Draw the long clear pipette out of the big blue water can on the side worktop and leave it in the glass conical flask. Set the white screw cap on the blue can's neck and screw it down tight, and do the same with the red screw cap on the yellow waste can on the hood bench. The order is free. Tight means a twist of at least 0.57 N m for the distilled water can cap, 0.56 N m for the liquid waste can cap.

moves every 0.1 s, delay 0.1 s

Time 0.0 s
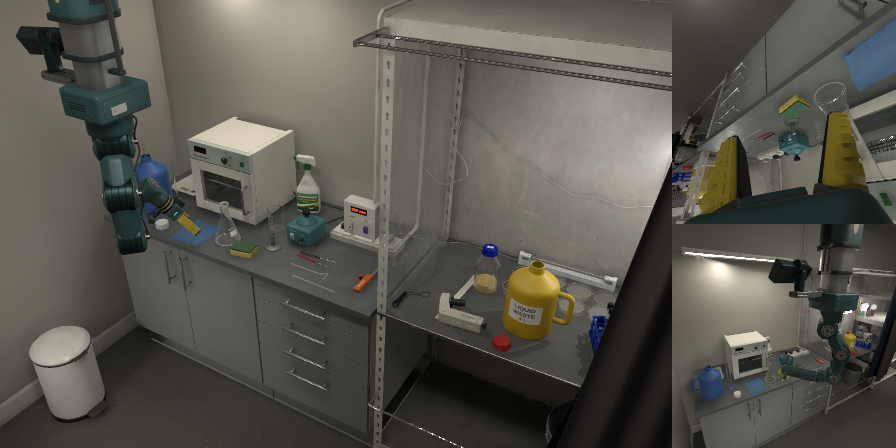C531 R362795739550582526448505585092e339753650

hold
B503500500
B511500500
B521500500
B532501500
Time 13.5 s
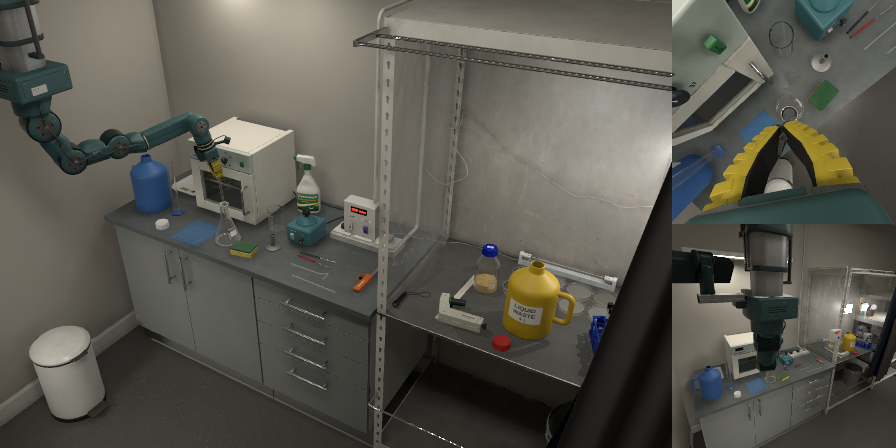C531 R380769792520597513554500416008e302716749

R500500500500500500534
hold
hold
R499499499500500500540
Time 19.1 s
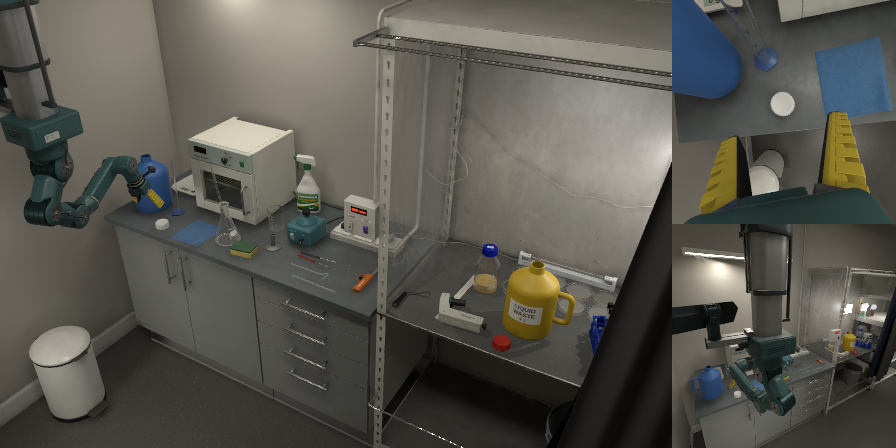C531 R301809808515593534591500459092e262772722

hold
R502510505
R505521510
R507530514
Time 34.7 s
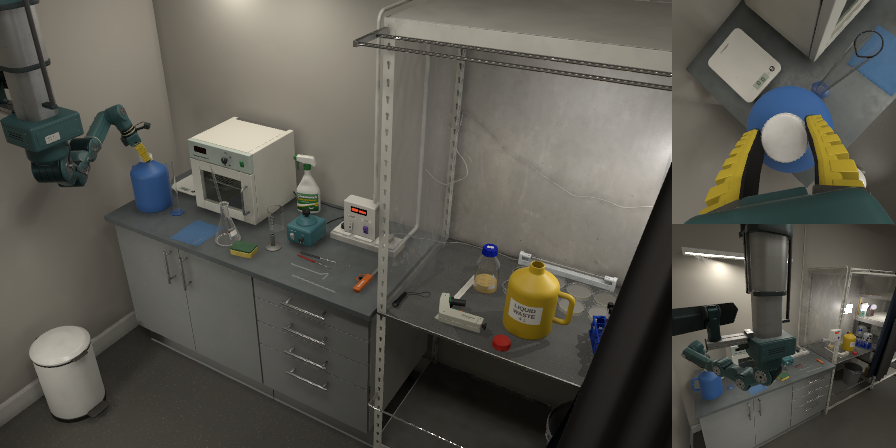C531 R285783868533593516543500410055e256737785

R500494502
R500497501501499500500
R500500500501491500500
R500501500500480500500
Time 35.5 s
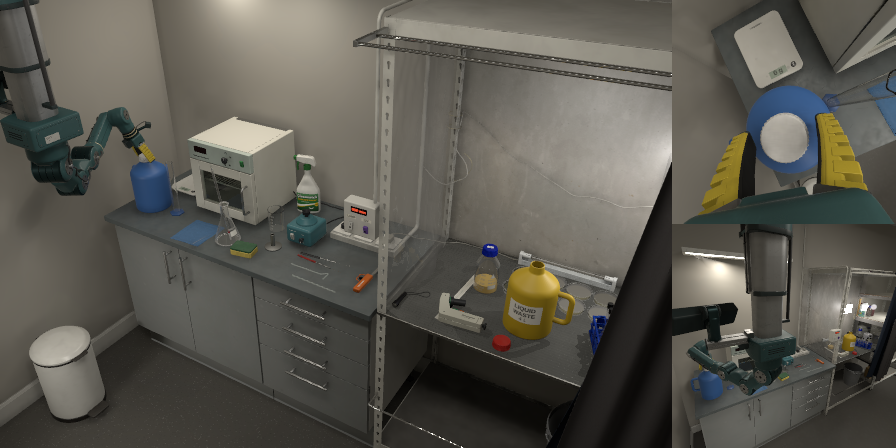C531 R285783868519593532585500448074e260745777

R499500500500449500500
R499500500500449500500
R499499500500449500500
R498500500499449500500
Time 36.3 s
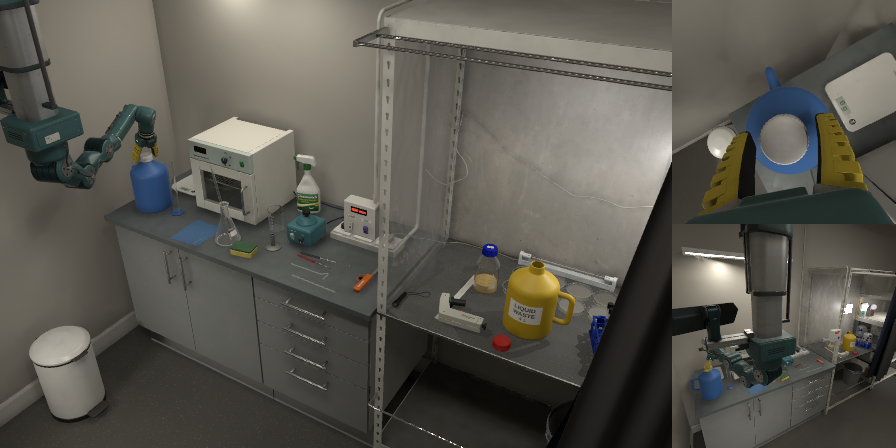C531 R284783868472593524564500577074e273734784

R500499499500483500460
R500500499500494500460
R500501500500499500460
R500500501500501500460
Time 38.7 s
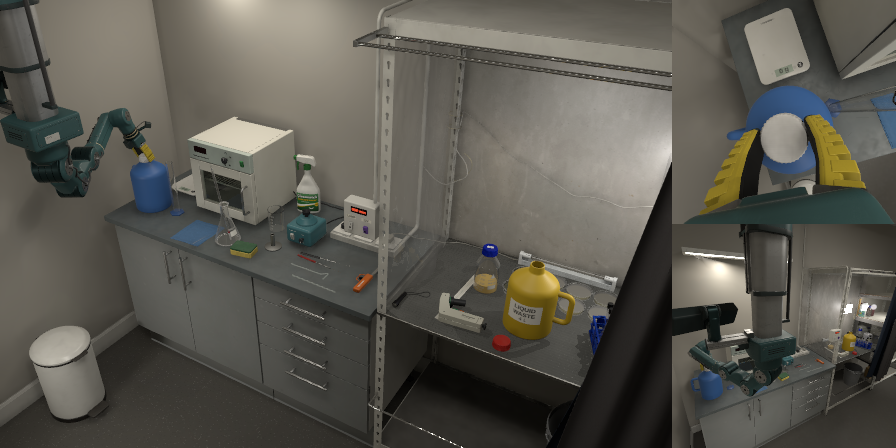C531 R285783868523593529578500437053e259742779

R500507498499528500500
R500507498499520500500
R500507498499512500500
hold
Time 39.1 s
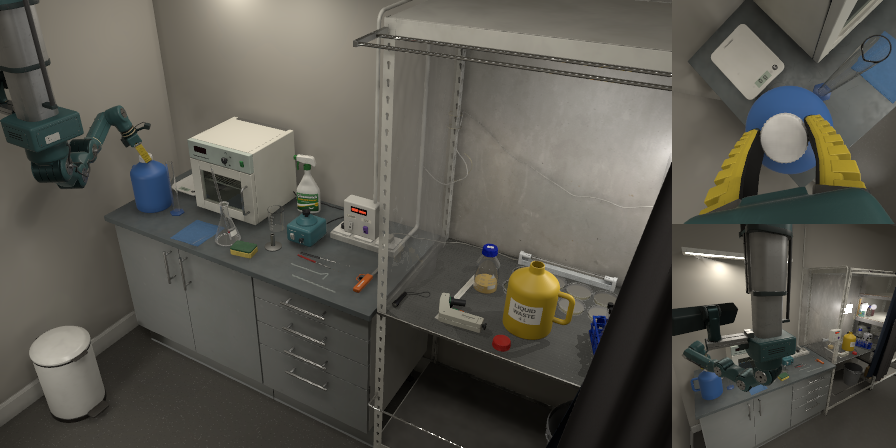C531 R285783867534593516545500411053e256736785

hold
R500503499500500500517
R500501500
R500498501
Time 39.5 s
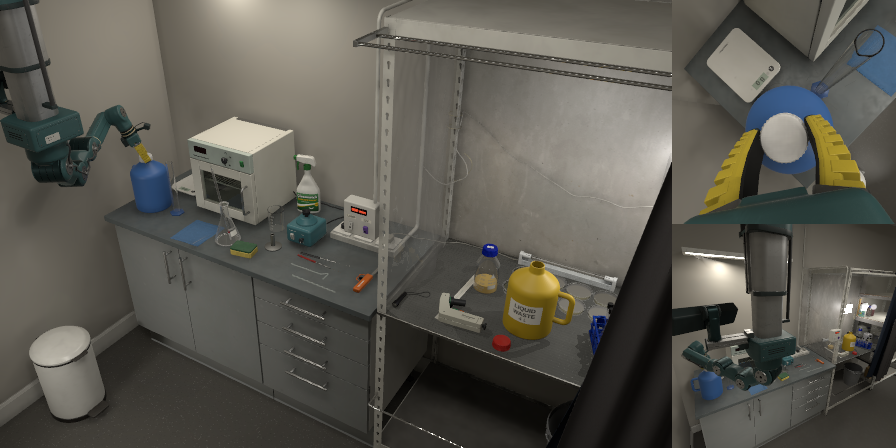C531 R285784867534593516543500410063e256736785

R500496502500499500500
R501493501500491500500
R502486501500481500500
R502483502500470500500
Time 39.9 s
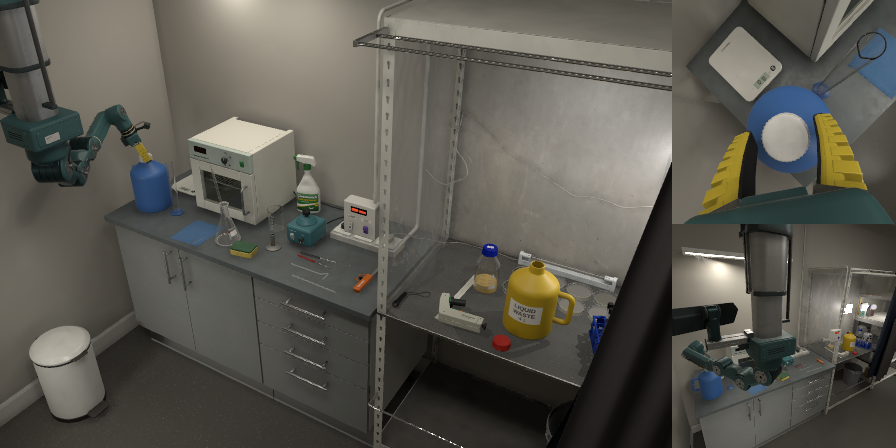C531 R285781868532593519552500414071e257737783

R500484503500462500471
R499491502500458500500
R498497501500457500500
R498500501500456500500
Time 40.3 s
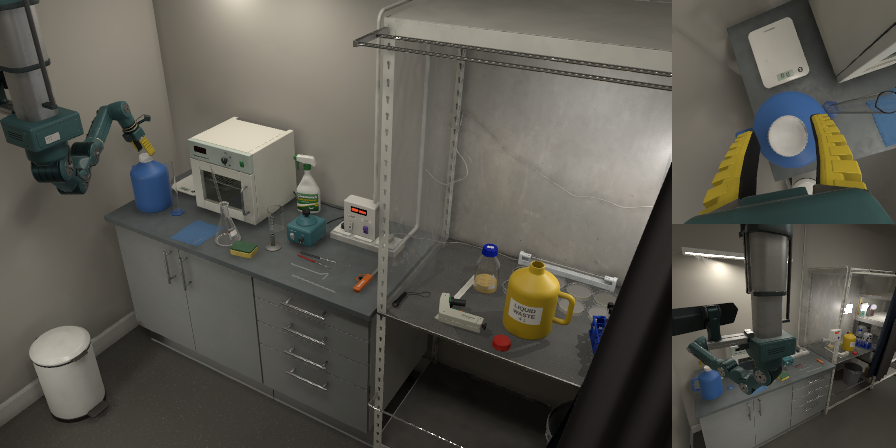C531 R285776869519593532586500449060e260739779

R498500501500456500500
R498500501500457500500
R497499500500459500500
R498500499500466500500
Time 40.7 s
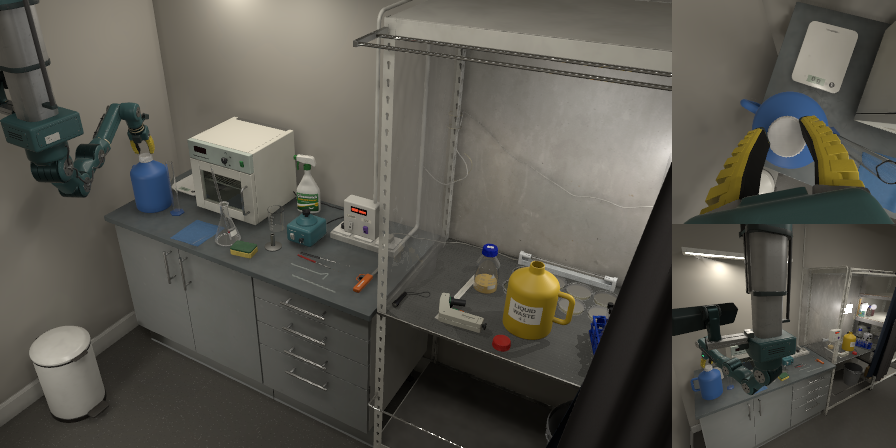C531 R284776869496593537599500511043e266739778

R499501499500475500500
R499506499499486500500
R499511499
R499513498
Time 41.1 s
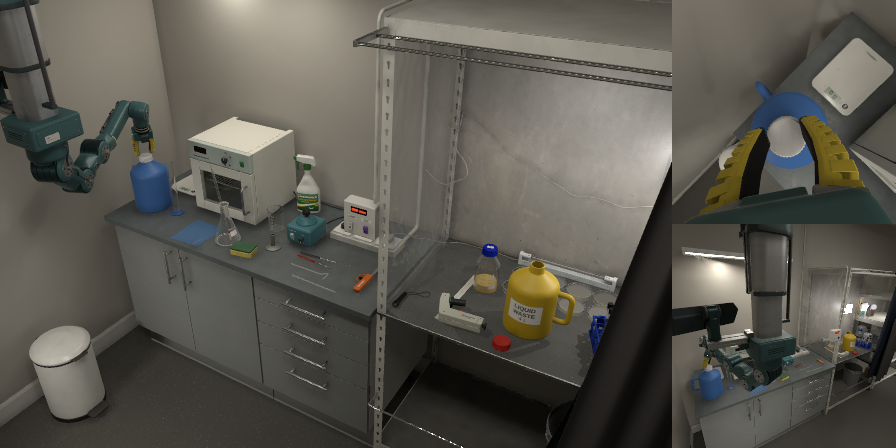C531 R284777869482593532587500549043e269737780

R499513498499501500500
R499514497498505500500
R500514497498510500500
R500516497498515500500
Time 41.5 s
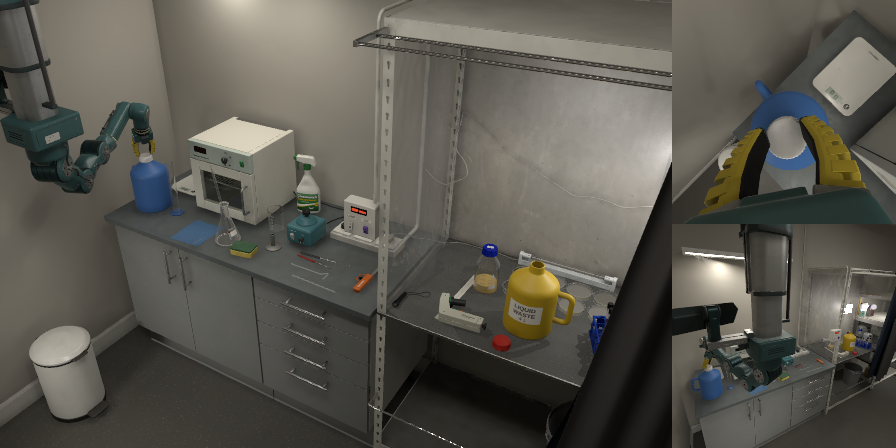C531 R284778869483593533589500546043e269737779

R500518497498519500500
R500521496497521500500
R500524495497521500500
R500527494497518501500
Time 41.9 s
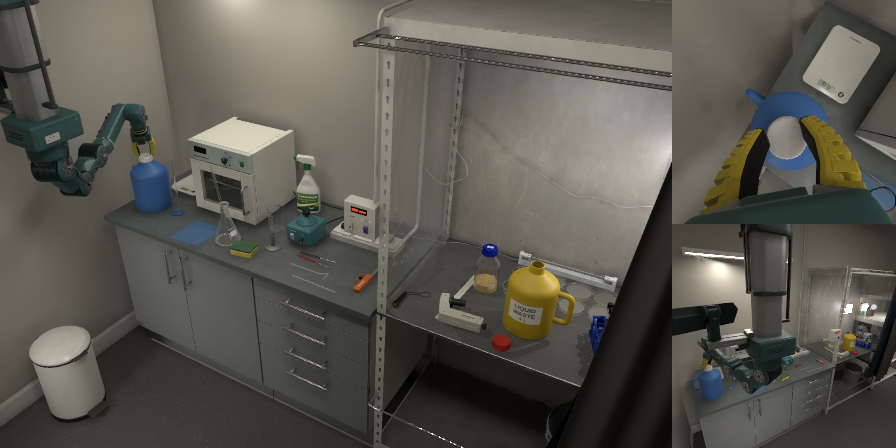C531 R284778869493593536598500519044e266741777

R499529494497513501500
R499529494496507500500
hold
hold
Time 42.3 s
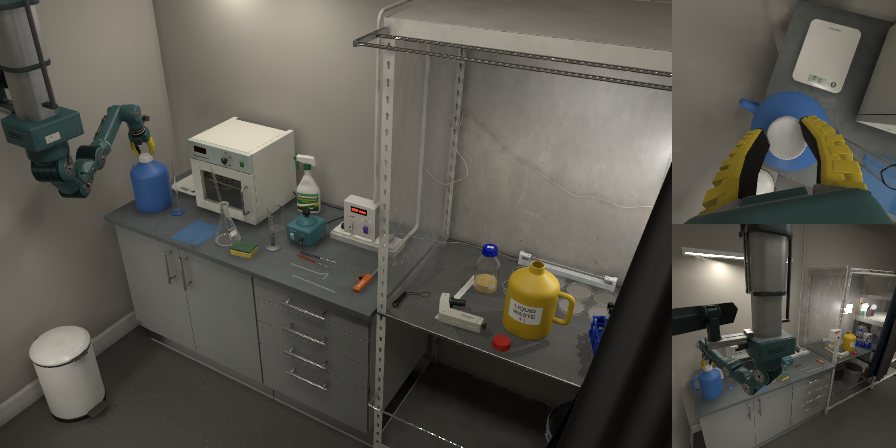C531 R285778869498593537600500504044e265741777

R498531493
R498532493496501501500
R498533492496503501500
R498533492496506500500
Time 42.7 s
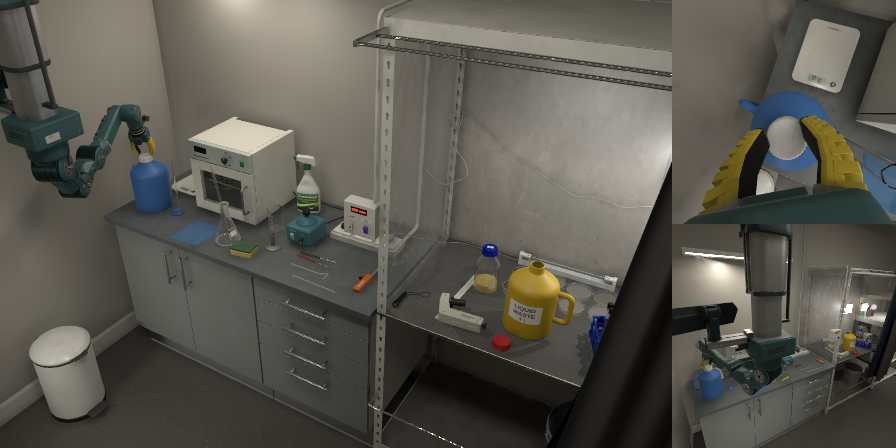C531 R285778869498593537600500503045e265742777

R499533492496509500500
R499533492495511501500
R499533492495513500500
R499533492496513500500
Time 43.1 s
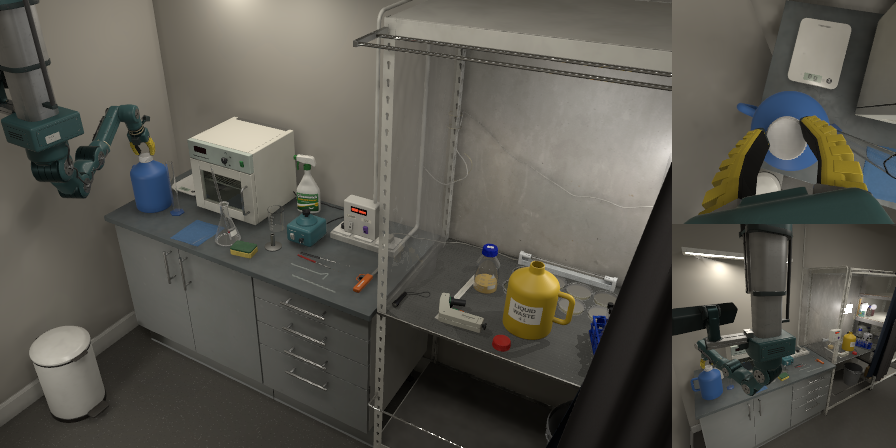C531 R285778869502593537600500493045e264742777

R499533492496514501500
R499533492496514501500
R499533492496514501500
R500533492496515501500
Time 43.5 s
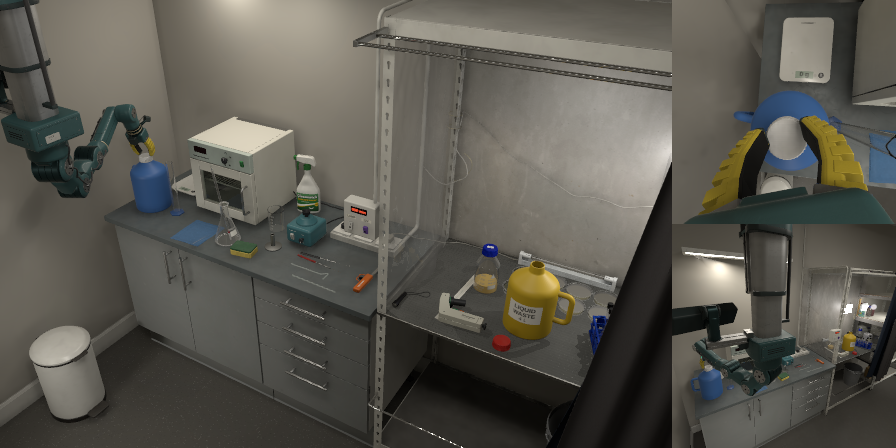C531 R285778869509593536597500476045e262742777

R500533492496515501500
R499534491496516501500
R499534490496516501500
R498534489495515501500
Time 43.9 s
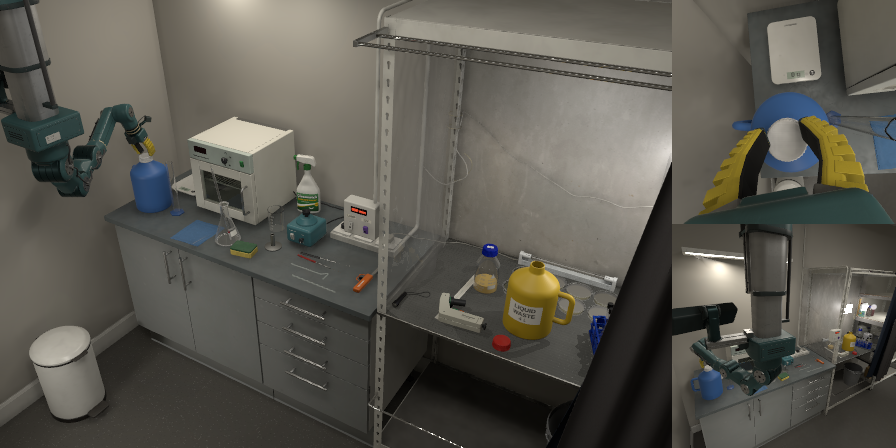C531 R286778870516593534591499460043e261742778

R497534489495513502500
R497533489496510502500
R497533490497506501500
hold
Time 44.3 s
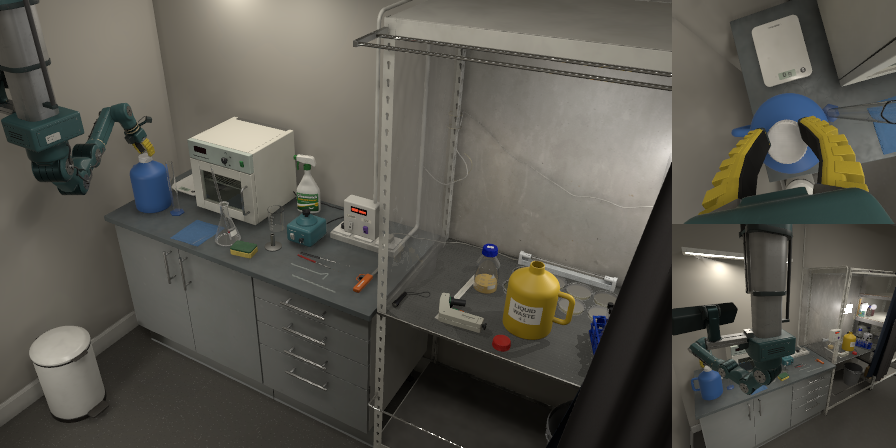C531 R286778869521593532585499447042e260741779

hold
R498522494497503502500
R499511497499503501513
R500502499
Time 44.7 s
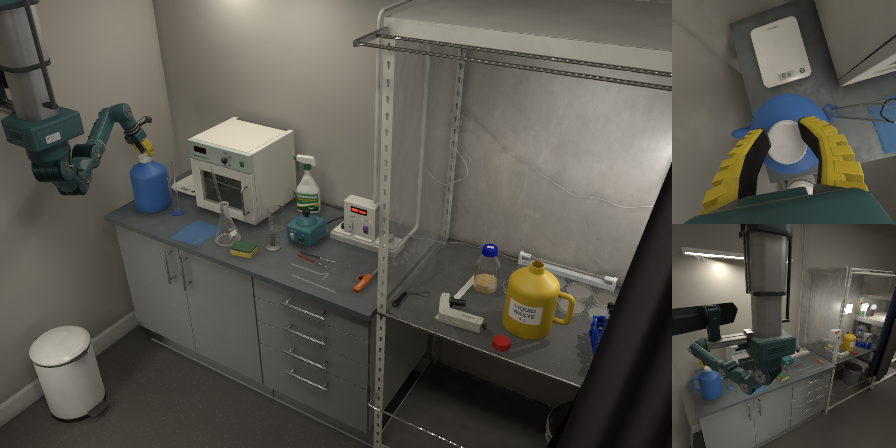C531 R286778869520593531584499446041e260741780

R500493499501503500540
R497485494501502501540
R496482485501501500500
R495488471
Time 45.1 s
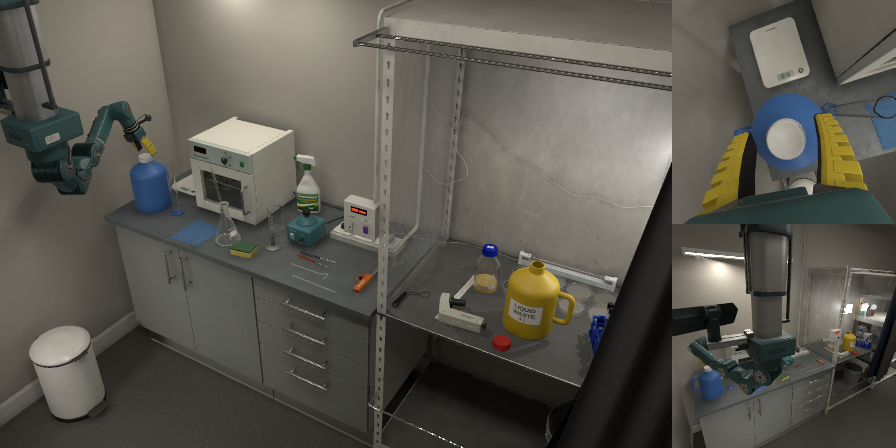C531 R286774867521593531583500444086e259741778

R493494458500500500500
R495501451499499500500
R500507449
R504512449
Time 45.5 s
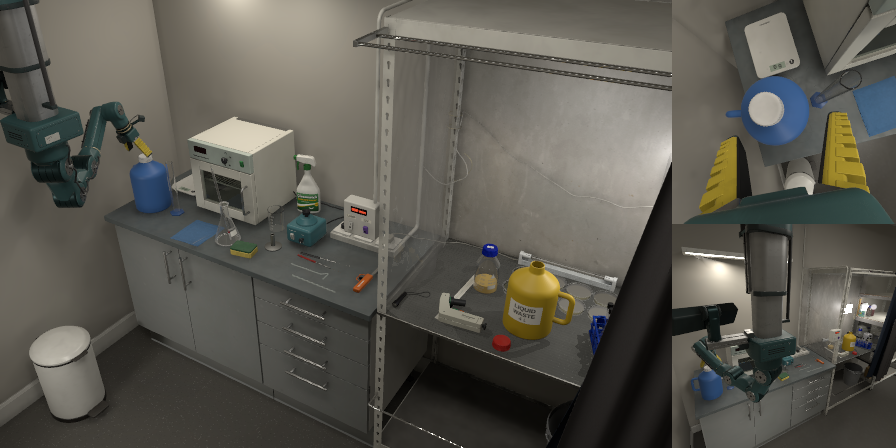C531 R284771852521592532584500445092e259749767

R508515449499500500500
R510518451
R512520452499499500500
R513521452
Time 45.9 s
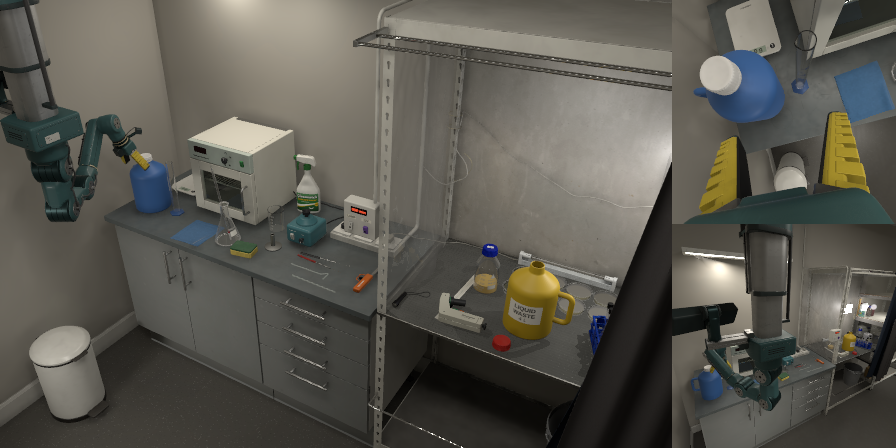C531 R288778828520592532584500446092e260764744

R514522452
R514522453499500500500
R514522454
R514521453499500500500
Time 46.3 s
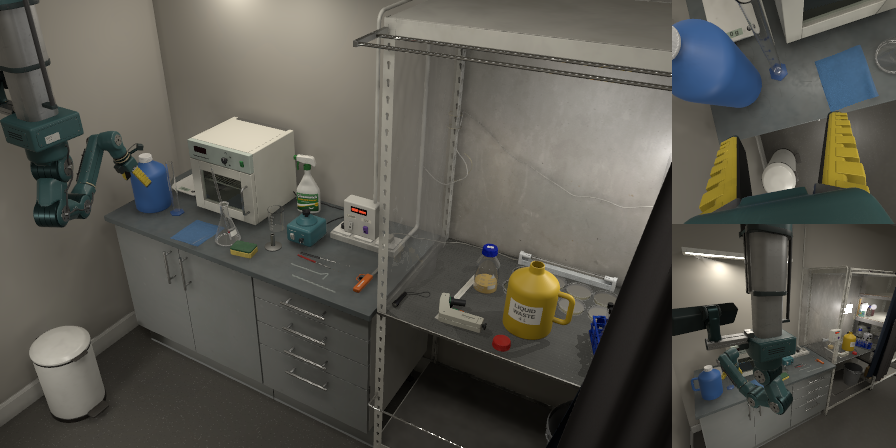C531 R294787808520592533585500447092e261771725

R514521453
R513519458499500500500
R511517463
R508513473
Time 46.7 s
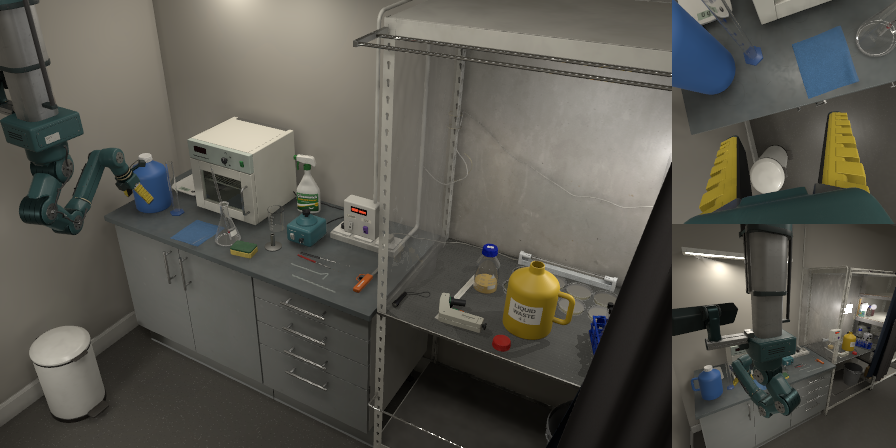C531 R299795791520593532585500448092e259774711

R505509483
R503504492500499500500
hold
hold
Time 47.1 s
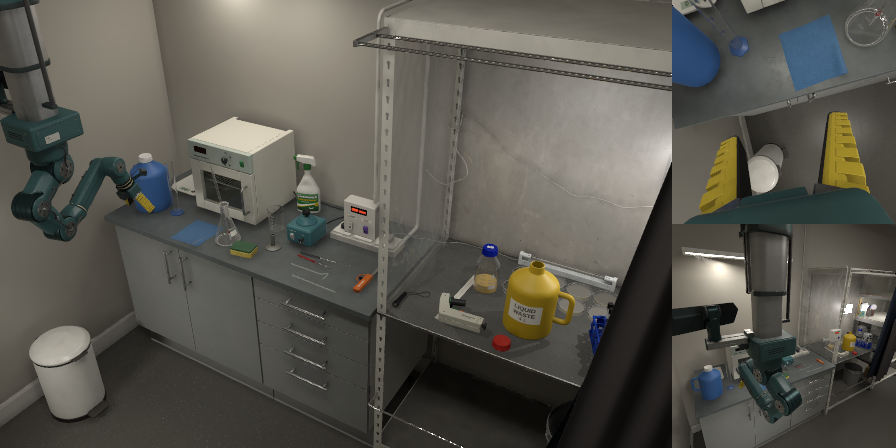C531 R301799782519593532585500448092e257774703

hold
hold
B499500500
B498500500
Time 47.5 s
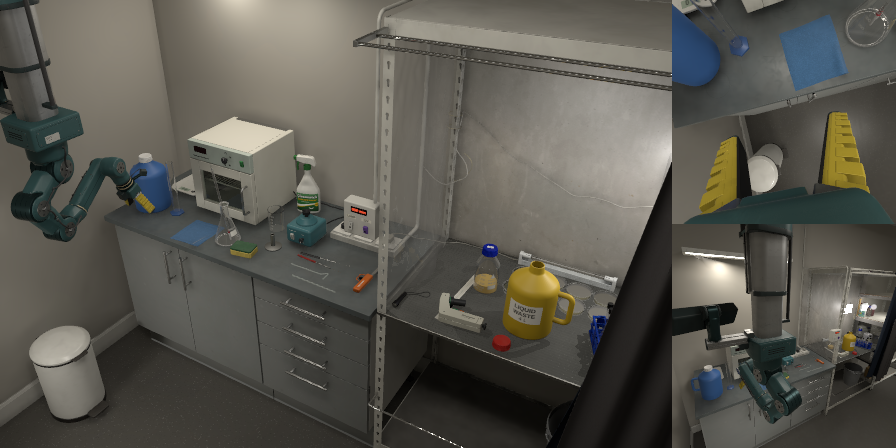C531 R301799782519593532586500448092e257774703

B495500500
B492500500
B488500500
B485500500
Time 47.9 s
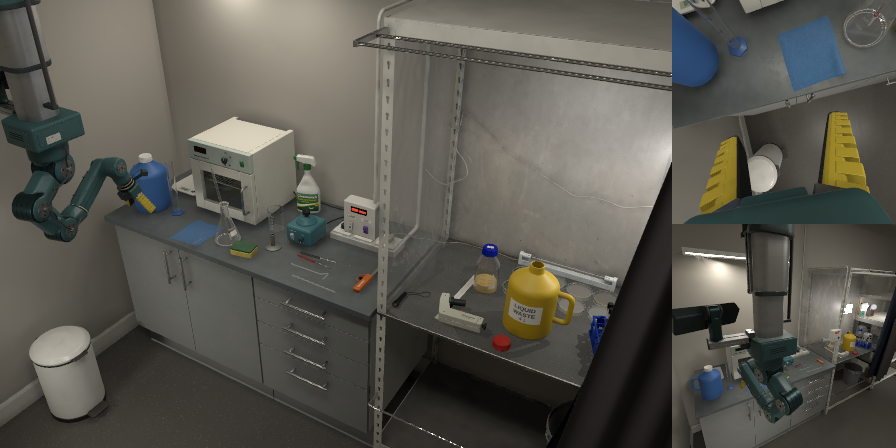C531 R304799781519593532586500448092e260774702

B482500500
B479499500
B475499500
B472500500
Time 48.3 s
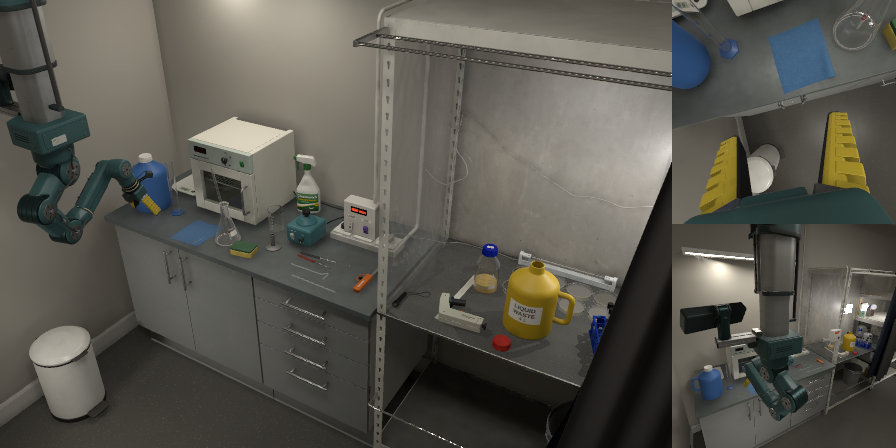C531 R311799777519593532586500448092e267774697

B469500500
B466500500
B463500500
B460499500
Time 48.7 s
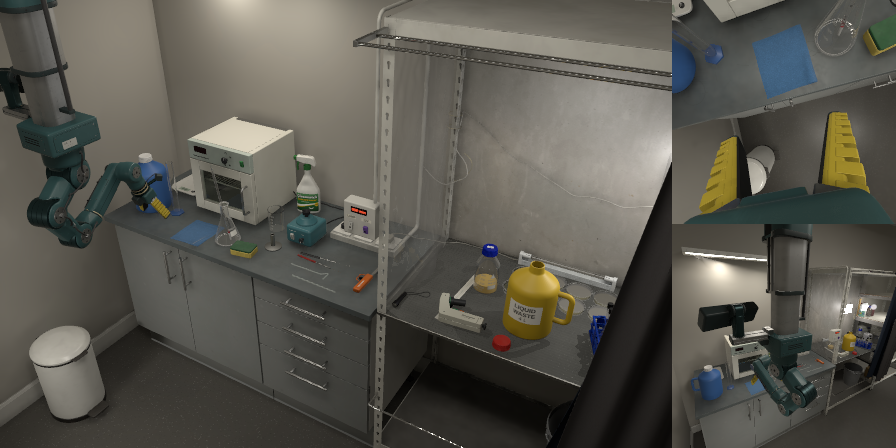C531 R321799770519593532586500448092e276774691

B457499500
B454500500
B451500500
B449499500
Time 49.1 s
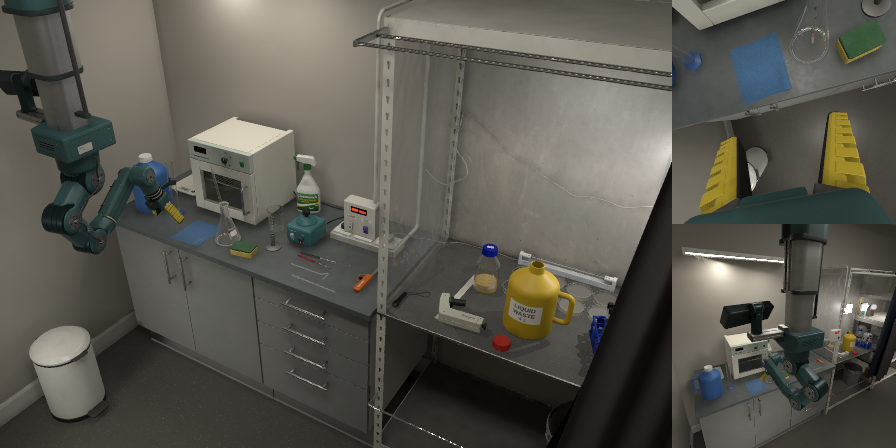C531 R337799761519593532586500448092e292774682

B447499500
B444500500
B442499499
B440499499
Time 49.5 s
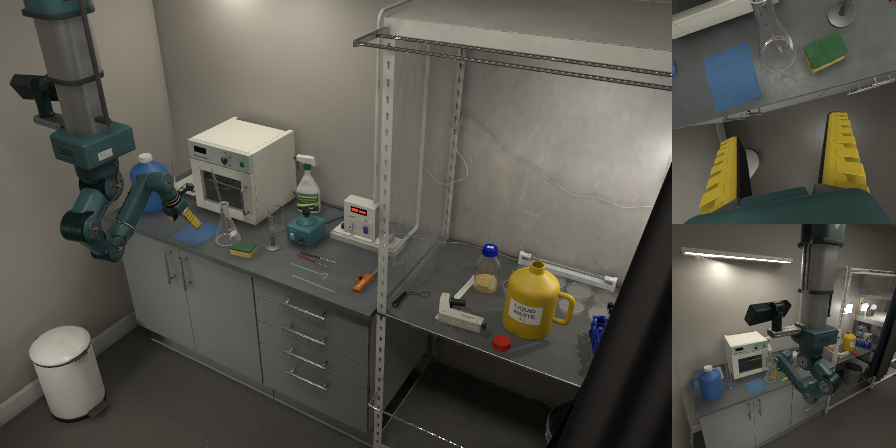C531 R356799749519593532586500448092e312774670

B438500500
B435499500
B433499500
B432499500
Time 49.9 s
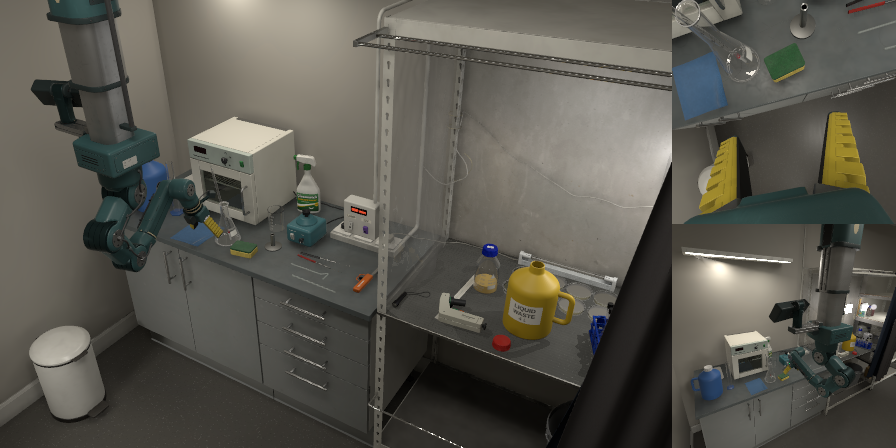C531 R383799733519593532585500448092e341774652

B431499500
B430499500
B428499500
B427499500
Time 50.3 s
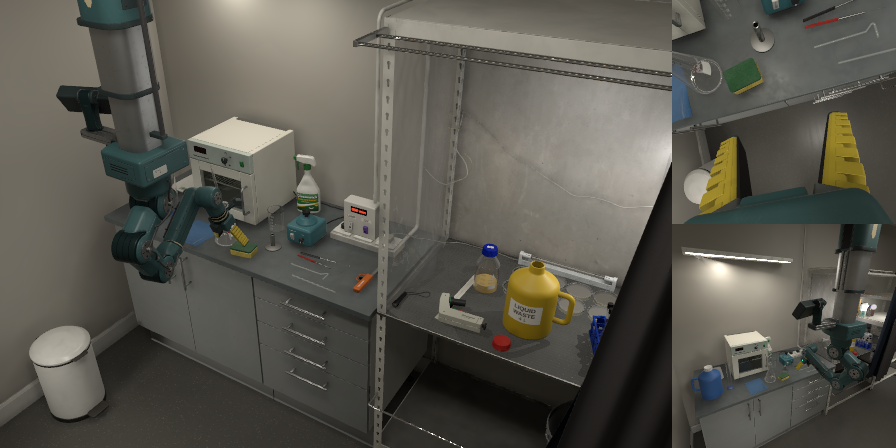C531 R405799719519593532585500448092e361774640

B426499500
B425499500
B424499500
B424499500
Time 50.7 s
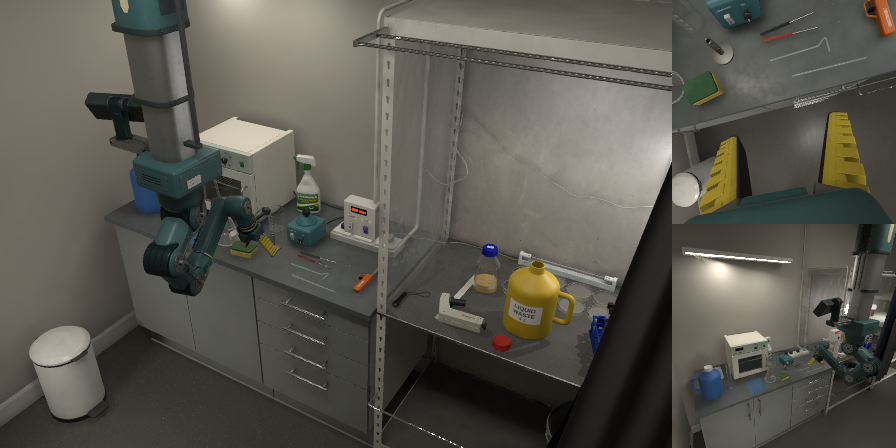C531 R437799700519593532585500448092e395774619

B424499500
B424499500
B423499499
B423499499
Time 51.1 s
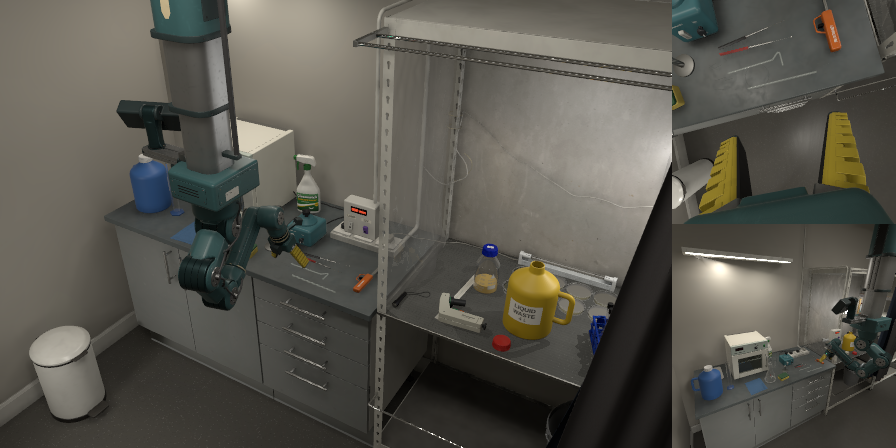C531 R465799683519593532585500448092e424774602

B423499500
B424499500
B425499500
B425499500
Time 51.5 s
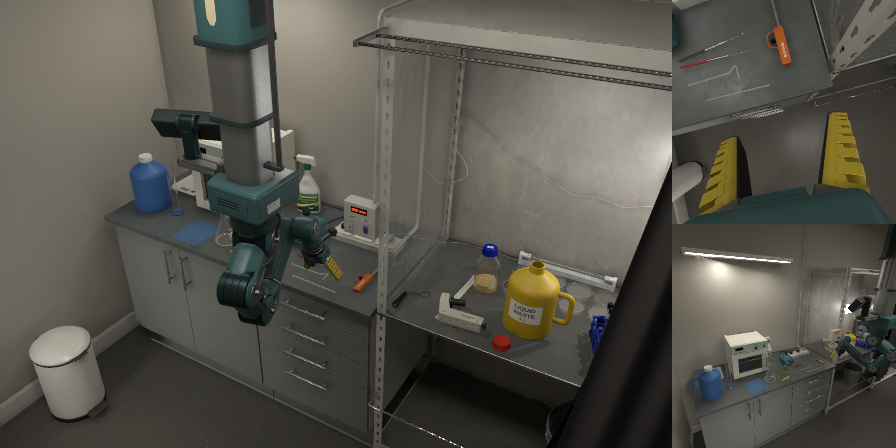C531 R494799665519593532585500448092e452774584

B426499500
B427499500
B428499500
B429499500
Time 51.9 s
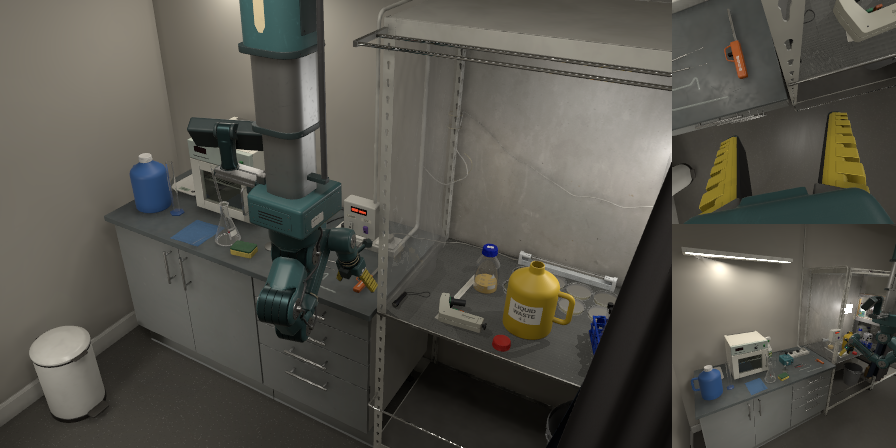C531 R518799650519593532585500448092e473774572

B430499500
B432499500
B434499500
B436499500
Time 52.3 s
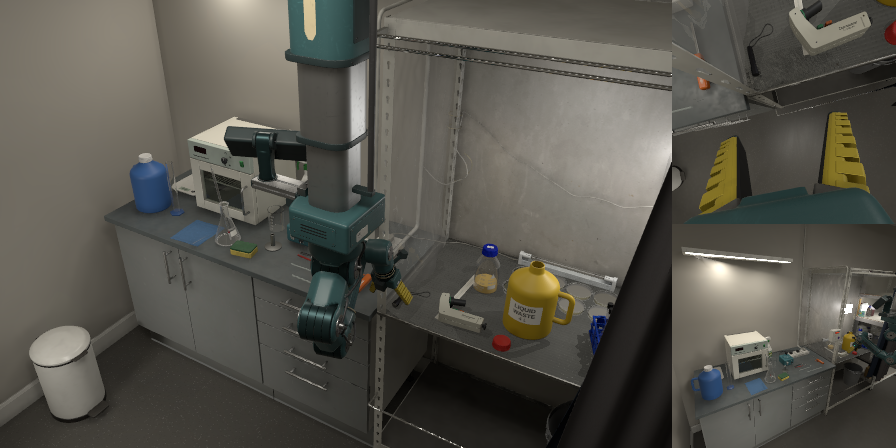C531 R544799634519593532585500448092e499774556

B438499500
B439499500
B441499499
B444500499
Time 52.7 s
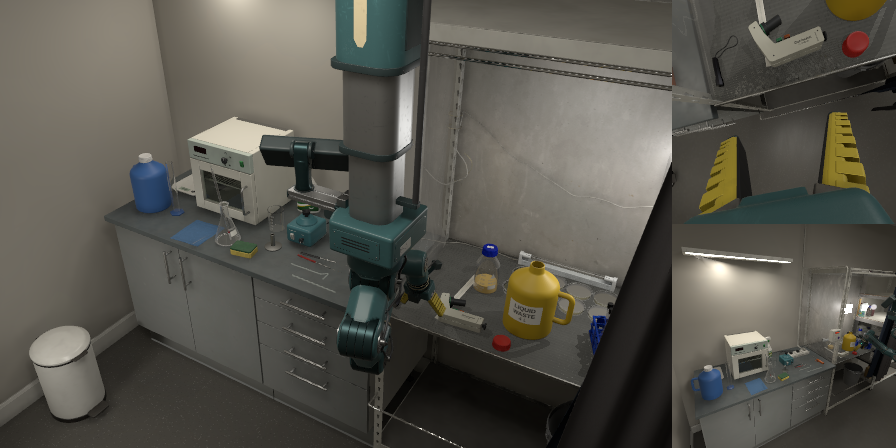C531 R570799619519593532585500448092e528774538

B447500500
B449499500
B451499500
B454499500
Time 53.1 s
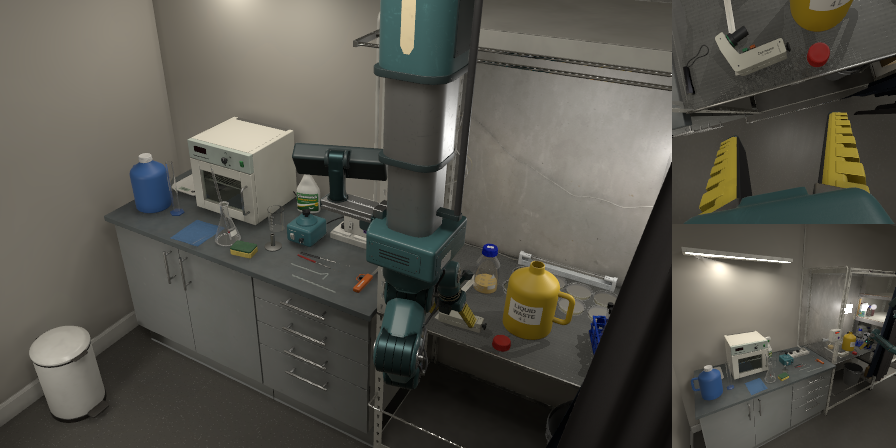C531 R587799608519593532585500448092e542774529

B457499500
B460499500
B462500500
B465500500
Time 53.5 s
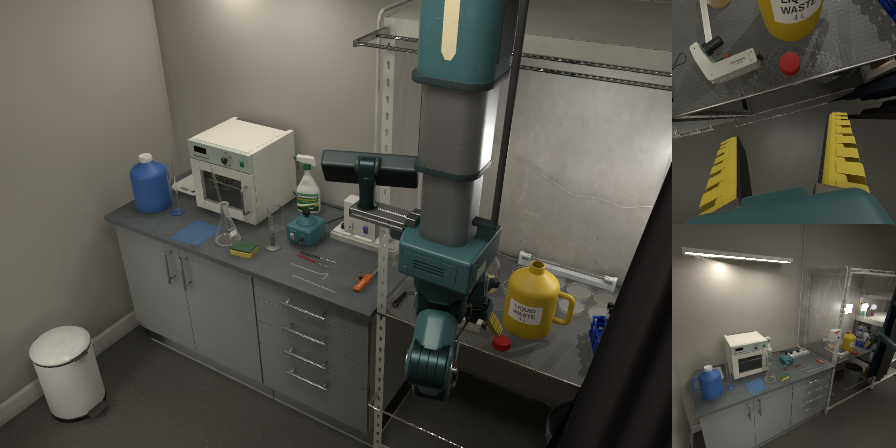C531 R606799597519593532585500448092e562774517

B469499500
B472499500
B475500500
B478500500
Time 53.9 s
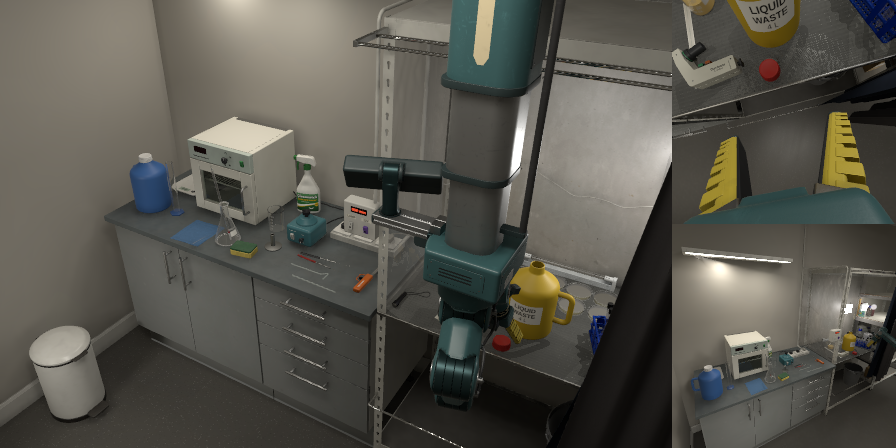C531 R616799591519593532585500448092e571774512

B481499500
B485500500
B488500500
B492500500
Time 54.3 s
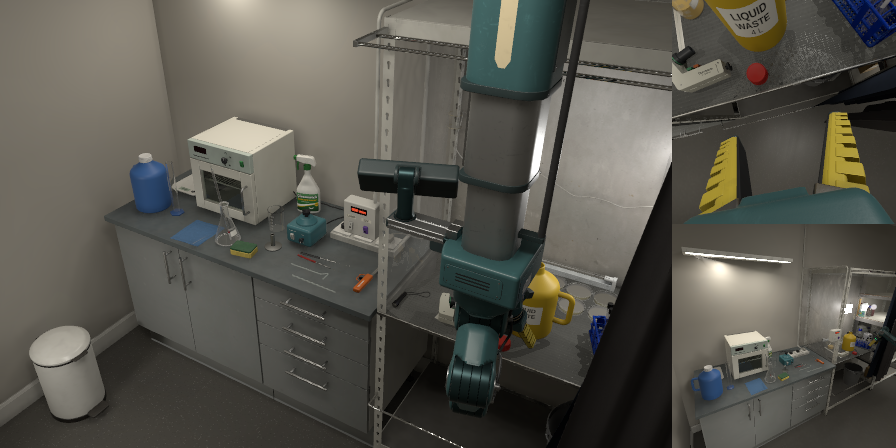C531 R623799586519593532585500448092e579774507

B495500500
hold
hold
hold
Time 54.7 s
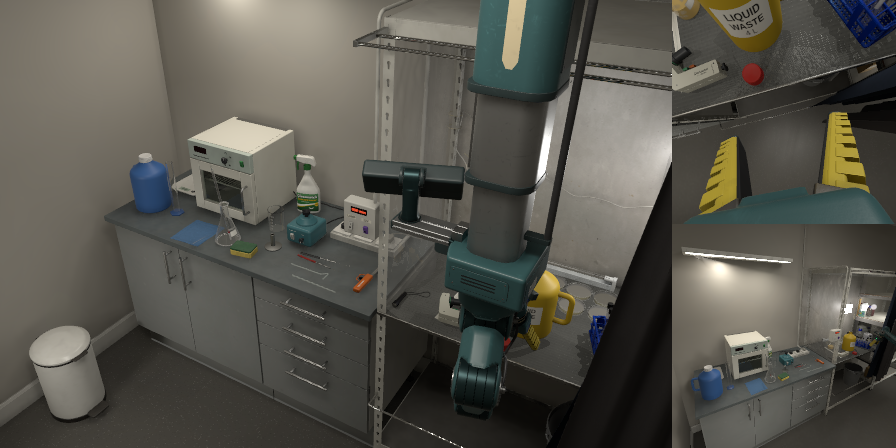C531 R625799585519593532585500448092e580774506

hold
hold
R501505508500499500500
R502511517500498500500
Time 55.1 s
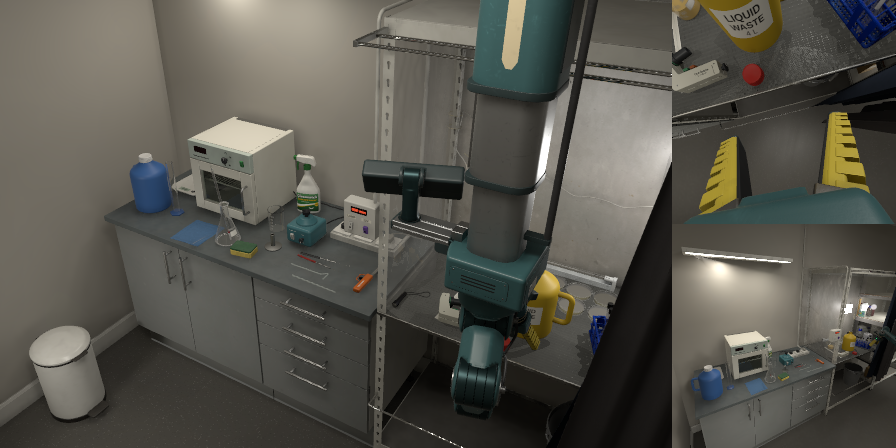C531 R625799585519593532585500448092e580774506

R503517527500497500500
R503522532500496500500
R504525537500496500500
R505526539501496500500
